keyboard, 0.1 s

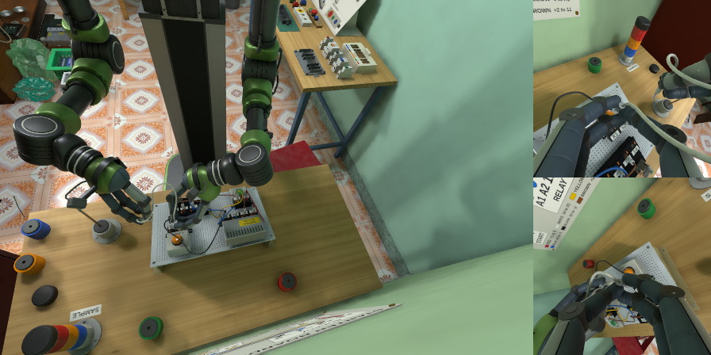R -206 562 212, 50 78 -38, -82 56 8, 0, tips 0 -7 145, 12 8 146, -12 0 144. L -138 593 216, -51 66 -55, -83 -23 50, 0, tips 0 5 143, 12 -10 147, -12 -1 144. Base. Camera 801, 12 86 51, 99 -13 0

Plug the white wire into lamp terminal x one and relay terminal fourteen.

R> a9 f18 w12 k3 e1 j3 L> a2 f3 w9 k2 q1
